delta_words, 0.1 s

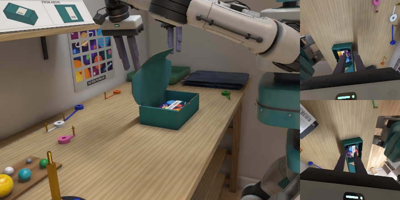R 103 173 1251, -5 89 -45, 73 -27 -62, 30. L -68 179 940, 16 95 26, -89 2 46, 30. Base. Camera 1216, -1 31 95, 100 4 0

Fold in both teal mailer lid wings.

R left 7 down 4 away 2 tipaway 9 ccw 11 tipleft 8 L right 0 B500500500
